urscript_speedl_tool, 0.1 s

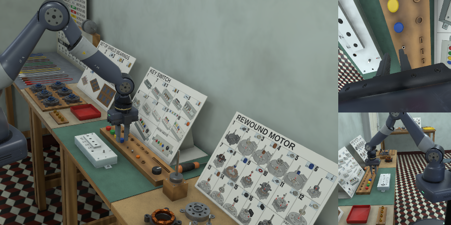R -133 675 1328, 0 100 0, 84 0 55, 23. Base. Camera 747, 3 38 92, 100 -8 0

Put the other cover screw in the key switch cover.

speedl(in_tool([-0.121, 0.068, 0.038, 0.00, 0.00, 0.00]), a=5)
rq_move(201)
set_base([0.000, 0.000, 0.00])
